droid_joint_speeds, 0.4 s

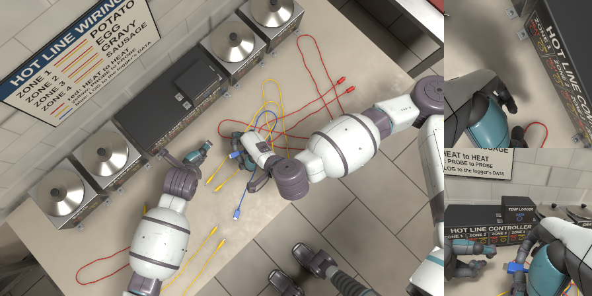R joints 81 54 -74 132 -153 89 -64, 634 -140 180, 25 30 -92, 82 -56 4, 3, tips 24 41 133, 30 73 136, 8 56 78. L joints 92 30 -90 93 -101 55 -29, 736 -98 84, 8 -89 -45, -12 -46 88, 14, tips 24 -34 133, 26 -83 135, 8 -54 93. Torso joints 500. Base. Camera 539 7 1260, 13 -12 -98, -73 -68 -2

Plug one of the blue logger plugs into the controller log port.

[0.17, -0.13, -0.13, -0.38, 0.11, 0.51, 0.64, 1.00, 0.000, 0.000, 0.000, 0.000, 0.000, 0.000, 0.000, 0.000, 0.000, 0.00, 0.00, 0.00, 0.00, 0.00, 0.00, 0.00, 0.89, 0.000, 0.000, 0.000, 0.000, 0.000, 0.000, 0.000, 0.000, 0.000, 0.001, 0.000, 0.000, 0.000]
